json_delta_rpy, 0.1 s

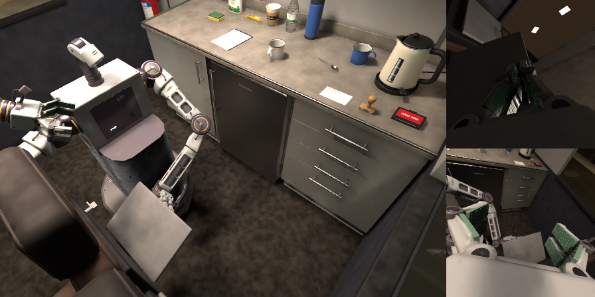R 347 -213 1175, 46 73 -51, 86 -51 5, 112. L 538 -131 709, 76 -27 60, 0 91 42, 8. Camera 1120 -311 1723, -47 44 -76, 73 68 -7

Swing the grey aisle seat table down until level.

{"left": {"position": {"x": 0.3, "y": 2.1, "z": -15.8}, "rotation": {"roll": -4.4, "pitch": 0.2, "yaw": 0.0}, "grip": 0.00}}
